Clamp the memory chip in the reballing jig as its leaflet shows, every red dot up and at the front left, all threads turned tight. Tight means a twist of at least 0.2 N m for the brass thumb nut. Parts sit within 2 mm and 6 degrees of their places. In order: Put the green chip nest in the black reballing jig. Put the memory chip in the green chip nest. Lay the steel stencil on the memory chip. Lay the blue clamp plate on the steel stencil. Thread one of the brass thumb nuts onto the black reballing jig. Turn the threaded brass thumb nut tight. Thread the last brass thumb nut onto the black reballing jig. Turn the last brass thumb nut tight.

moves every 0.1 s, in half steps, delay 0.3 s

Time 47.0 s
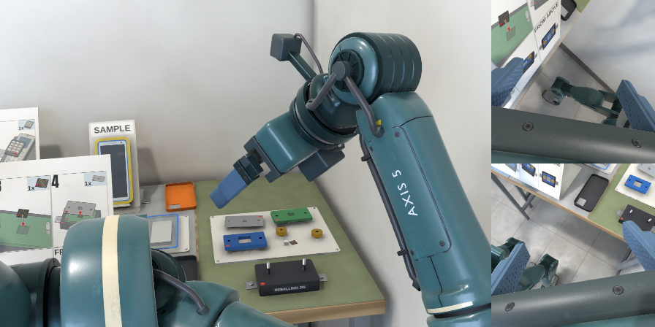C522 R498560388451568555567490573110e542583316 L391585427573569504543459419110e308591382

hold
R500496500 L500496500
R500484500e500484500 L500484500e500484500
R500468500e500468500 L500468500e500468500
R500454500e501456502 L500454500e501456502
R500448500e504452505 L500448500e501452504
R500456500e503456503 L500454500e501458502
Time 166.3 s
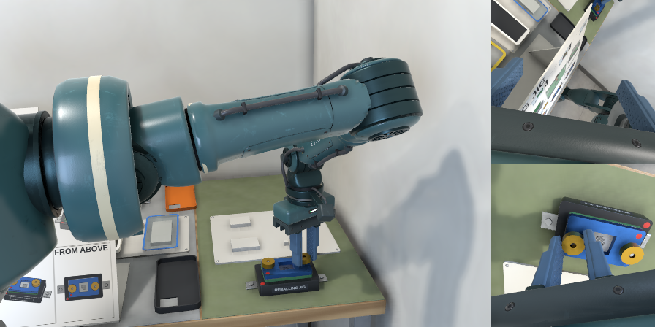C522 R522635459499600500415500447025e538540397 L382558461573569504543459419110e299565416

R500500500500406500500
R500500500500392500500
R500500500500390500500
R500500500500390500500
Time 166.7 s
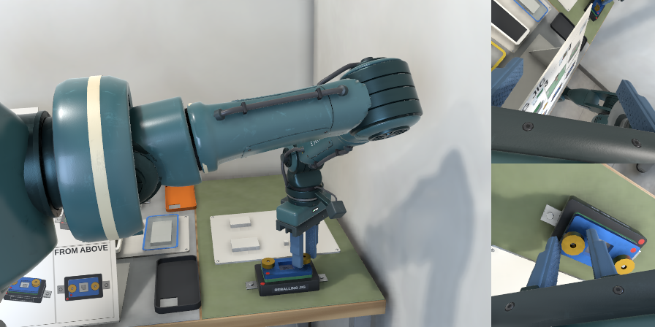C522 R522635459499600501447500415032e538540397 L382558461573569504543459419110e299565416

R500500500500390500500
R500500500500390500500
R500500500500388500500
R500500500500388500500
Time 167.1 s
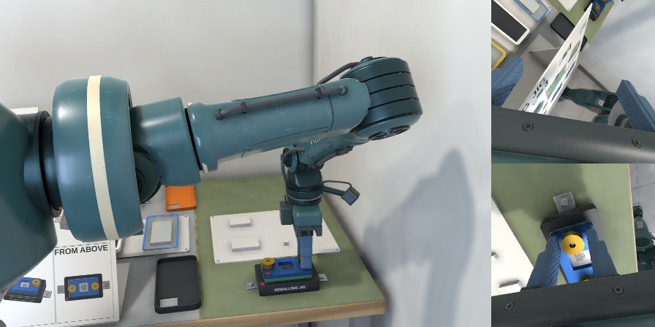C522 R521635460499600501524501403032e538539397 L382558461573569504543459419110e299565416

R500500500500390500500
R500500500500390500500
R500500500500390500500
R500500500500390500500
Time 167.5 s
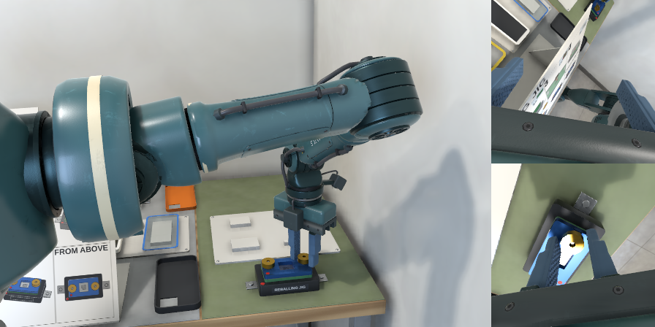C522 R521635459499600501586501450032e538539397 L382558461573569504543459419110e299565416

R500500500500390500500
R500500500500388500500
R500500500500388500500
R500500500500390500500
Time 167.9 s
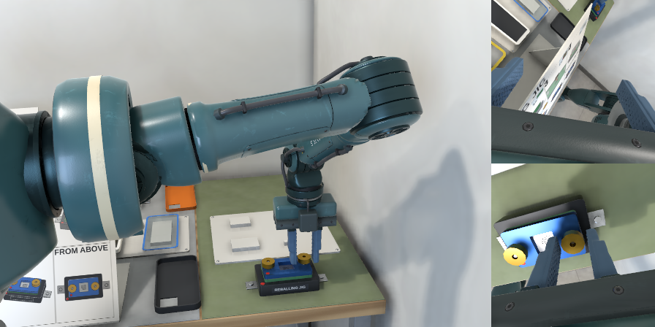C522 R521635459499600501596501527032e538539397 L382558461573569504543459419110e299565416

R500500500500390500500
R500500500500390500500
R500500500500390500500
R500500500500388500500
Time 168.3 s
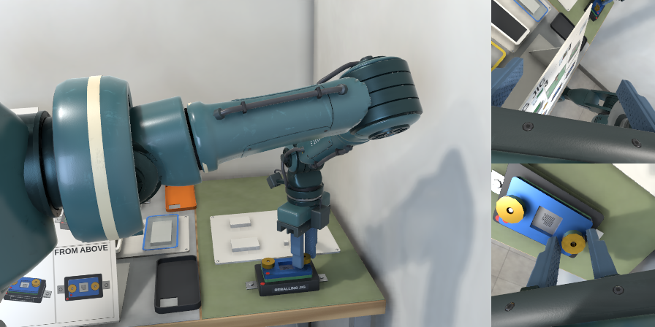C522 R521635459499600501547500588032e538539397 L382558461573569504543459419110e299565416

R500500500500388500500
R500500500500390500500
R501500502500390500500
R501500502500390500500
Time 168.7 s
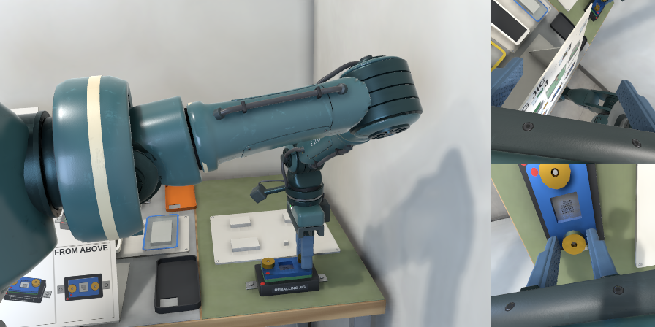C522 R521635459499600501469499595032e538539397 L382558461573569504543459419110e299565416

R500500500498390501500
R499500498498390501500e501506498
R500500500500396500500
R500500500500434500500
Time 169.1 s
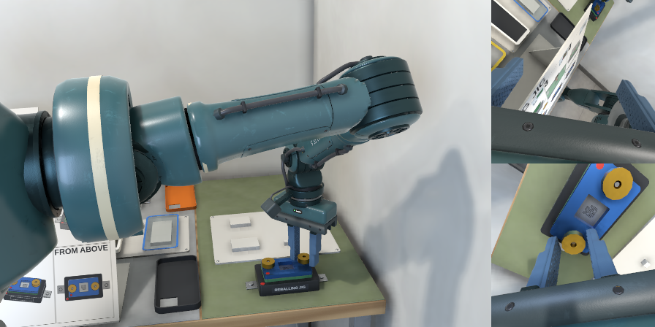C522 R521635460499600500410499544032e538539398 L382558461573569504543459419110e299565416

R500500500500474500500
hold
R500500500
R500500500500502500468
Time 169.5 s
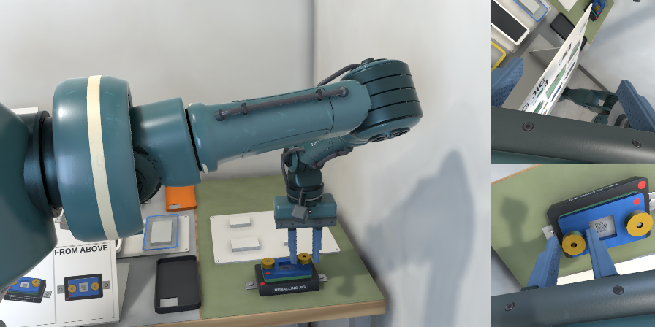C522 R522635460499600500400499496032e538540397 L382558461573569504543459419110e299565416

R500500500500508500500
R500500500500518500500
R500500500500554500500
R500500500500590500500
R500500500500608500500
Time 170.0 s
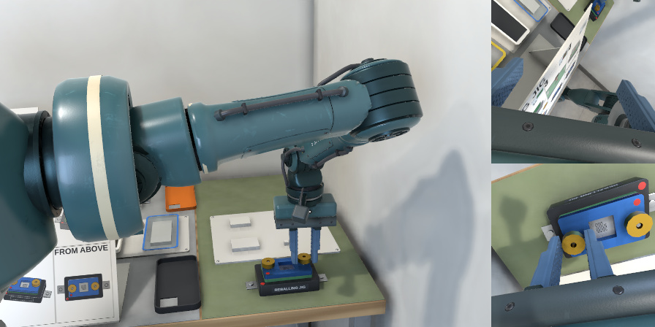C522 R521635460499600500400499499025e538540397 L382558461573569504543459419110e299565416

R500500500500612500500
R502500499500612500500
R502500499500612500500
R502500499500612500500
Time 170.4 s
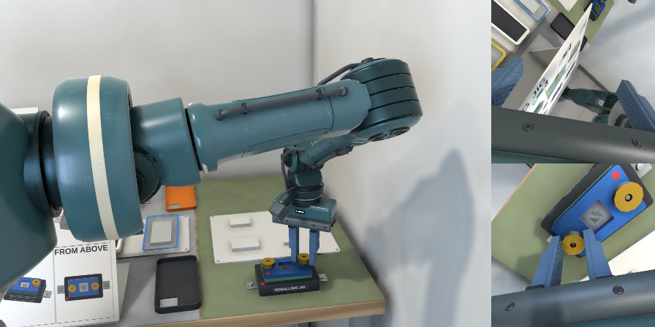C522 R521635460499600500419499559025e538540397 L382558461573569504543459419110e299565416

R502500499500614500500
R502500499499612498500
R502500499499612498500
R502500499500612500500
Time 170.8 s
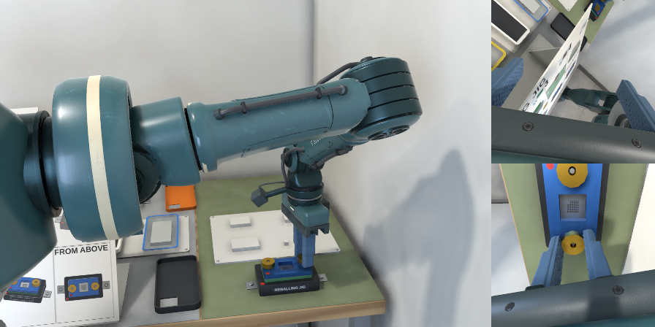C522 R521635460498600501488499599025e538539397 L381558461573569504543459419110e299565416

R502500499500612500500
R502500499500614500500
R501500498500614500500
R501500498500612500500
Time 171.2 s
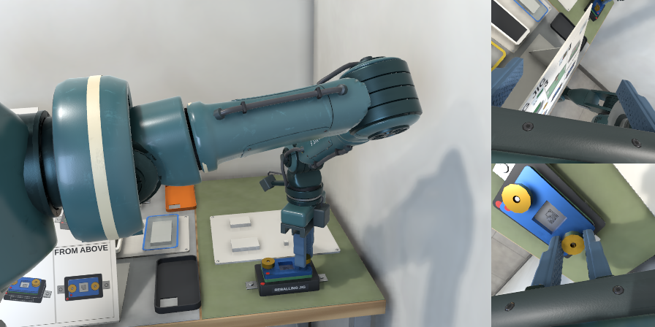C522 R521635460499600501564500577025e538539398 L382558461573569504543459419110e299565416

R501500498498612501500
R501500498498612501500e501508498
R501500498500612500500
R499500498499612498500
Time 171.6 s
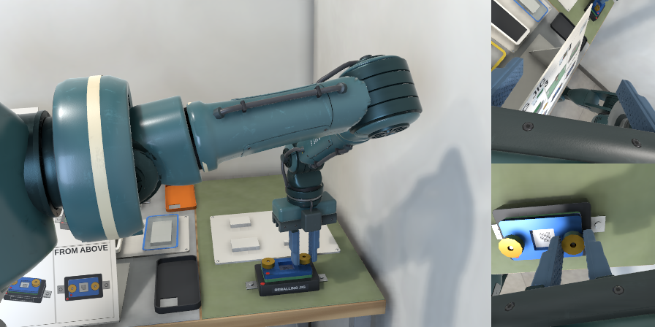C522 R521635460499600501600501506025e538539398 L382559461573569504543459419110e299565416

R499500498498612501500
R499500498498614501500
R499500498500614500500
R499500498500612500500
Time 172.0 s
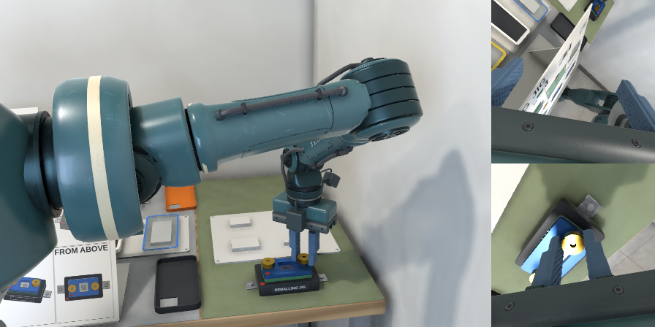C522 R521635460499600501573501432025e538540397 L382558461573569504543459419110e299565416

R499500498500612500500
R499500498500612500500
R499500498500612500500
R500500500500612500500
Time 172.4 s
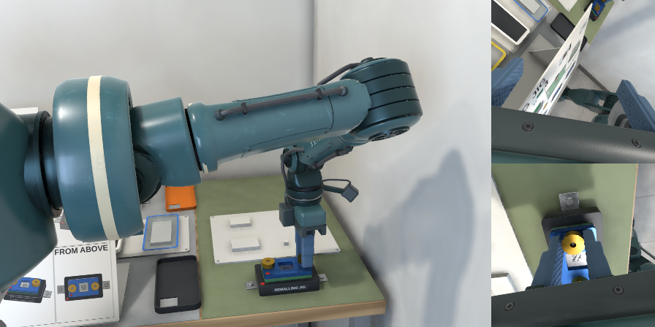C522 R521635460499600501490501401025e538540397 L382558461573569504543459419110e299565416

R500500500500604500500
R500500500500568500500
R500500500500528500500
hold
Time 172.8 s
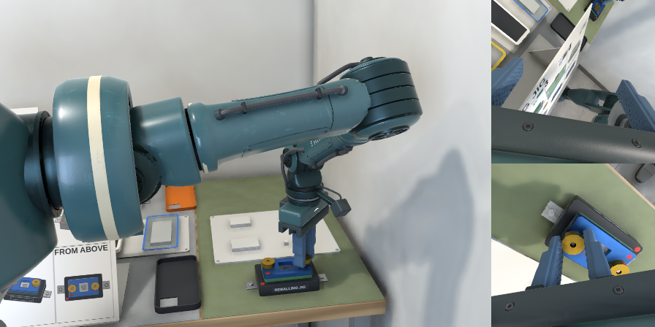C522 R521635460499600501428500431025e538540398 L382558461573569504543459419110e299565416

hold
R500500500500484500510
R500500500500464500507
R500500500500432500500
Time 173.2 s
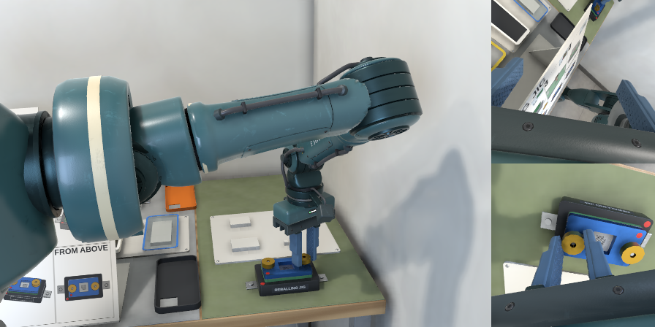C522 R521635460499600501415500447025e538540398 L382558461573569504543459419110e299565416

R500500500498406501500
R500500500498392501500
R500500500500390500500
R500500500500390500500
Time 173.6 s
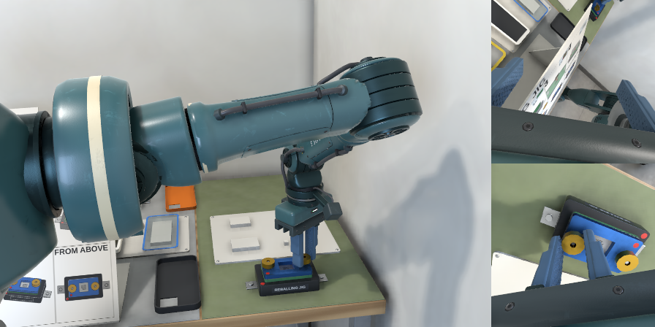C522 R521635460499600500439500421030e538540398 L382558461573569504543459419110e299565416

R500500500500390500500
R500500500501388502500
R500500500501388502500
R500500500500390500500
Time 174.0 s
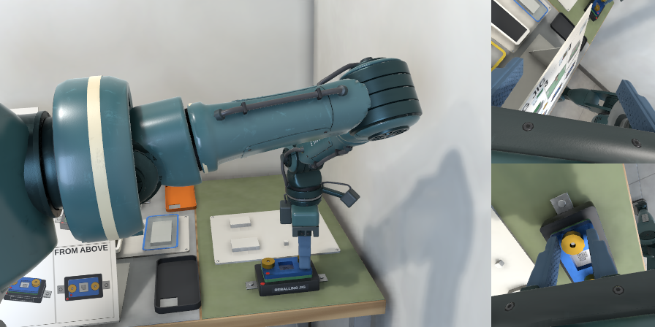C522 R521635460499600500513500401032e538540398 L382558461573569504543459419110e299565416

R500500500500390500500
R500500500500390500500
R500500500500390500500
R500500500500388500500
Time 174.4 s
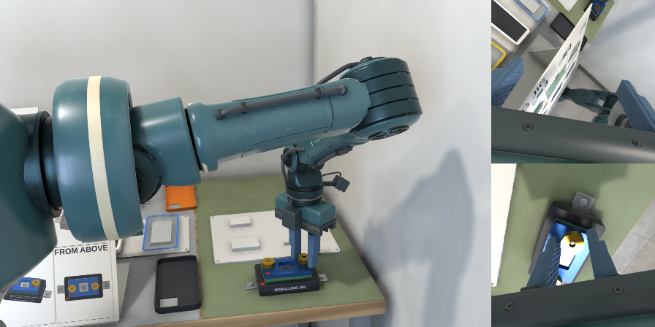C522 R521635460499600500581501441032e538540398 L382558461573569504543459419110e299565416

R500500500500390500500
R500500500500390500500
R500500500500388500500
R500500500501388502500
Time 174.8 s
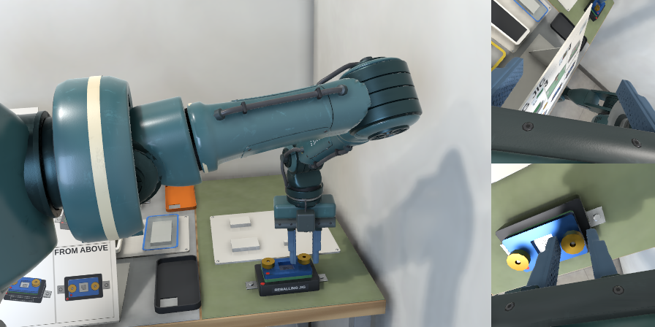C522 R521635460499600500599501517032e538540398 L382558461573569504543459419110e299565416

R500500500501390502500e502506493
R500500500500390500500
R500500500500390500500
R500502500500390500500
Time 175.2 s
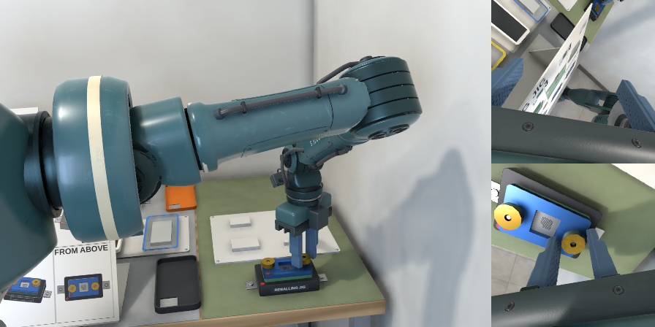C522 R521635459499600501556500583032e538540397 L382558461573569504543459419110e299565416

R500500500500390500500
R500500500500388500500
R500500500500388500500
R500500500500390500500
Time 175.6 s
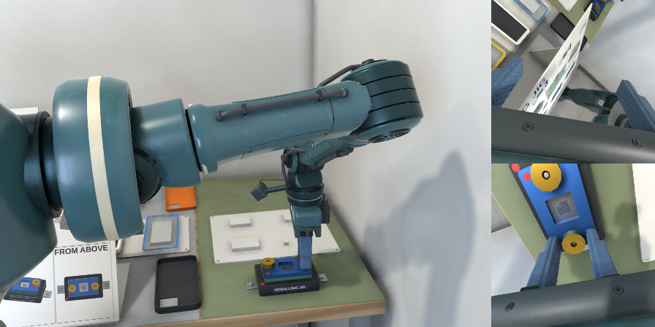C522 R521635460499600501470499595032e538540397 L382558461573569504543459419110e299565416

R500500500500390500500
R500500500500390500500
R500500500500398500500
R500500500500434500500
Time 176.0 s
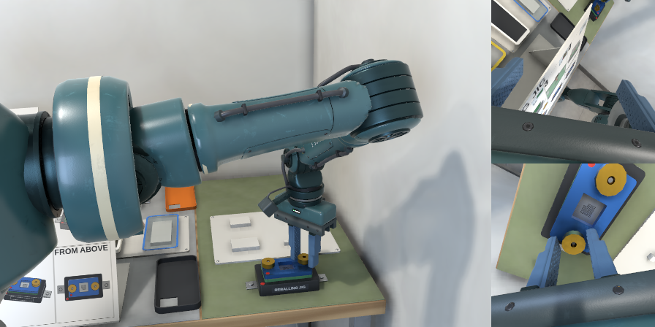C522 R521635460499600501415498553032e538540397 L382558461573569504543459419110e299565416

R500500500500474500500
hold
hold
R500500500500506500468
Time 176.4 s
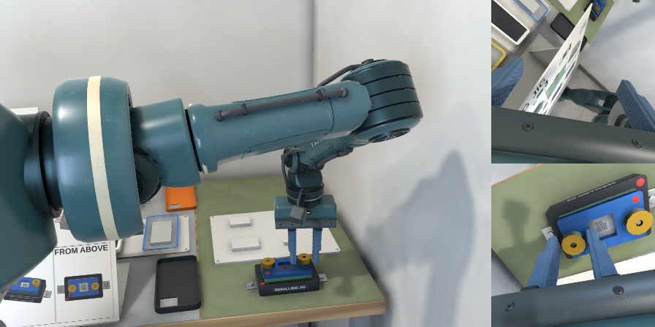C522 R521635460499600501400499497032e538540397 L382558461573569504543459419110e299565416

R500500500500518500500
R500500500500554500500
R500500500500590500500
R500500500500608500500
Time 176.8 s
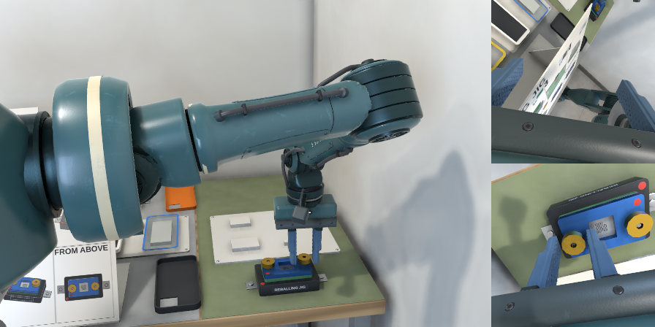C522 R521635460498600501400498499025e538540397 L382558461573569504543459419110e299565416

R500500500500612500500
R502500499500612500500
R502500499500612500500
R502500499498612501500
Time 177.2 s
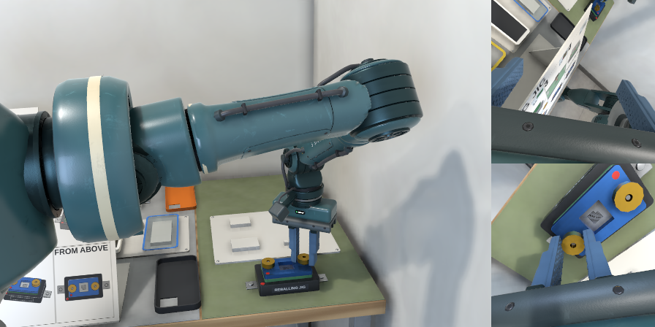C522 R521635460499600501426498567024e538540397 L382558461573569504543459419110e299565416

R502500499498614501500
R502500499499614498500
R502500499499612498500
R502500499500612500500
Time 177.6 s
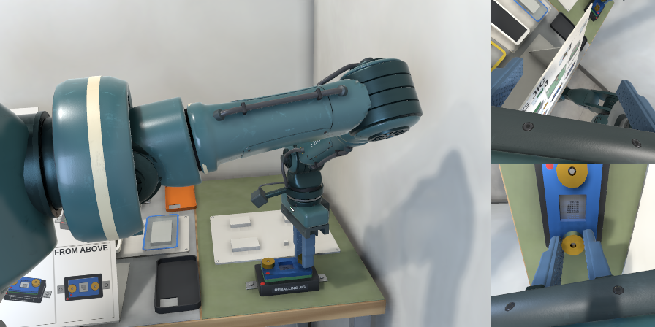C522 R521635460498600501488499599024e538540397 L382558461573569504543459419110e299565416

R502500499500612500500
R501500498500612500500
R501500498500612500500
R501500498498614501500
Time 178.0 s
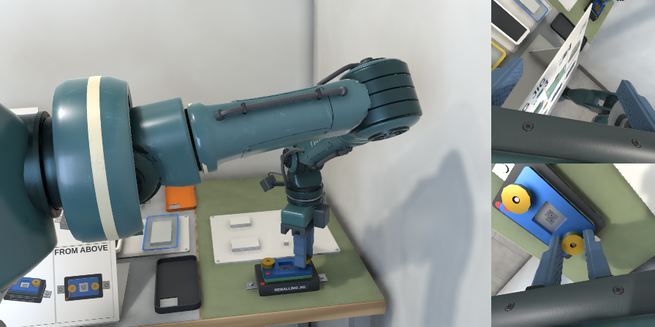C522 R521635460498600501564500577024e538540398 L382558461573569504543459419110e299565416

R501500498498612501500
R501500498498612501500
R501500498498612499500
R499500498498612499500
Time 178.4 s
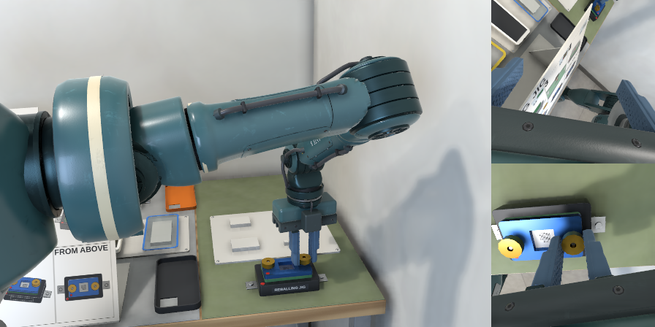C522 R521635460499600501600501506024e538540398 L382559461573569504543459419110e299565416

R499500498500612500500
R499500498500612500500
R499500498500612500500
R499500498500612500500
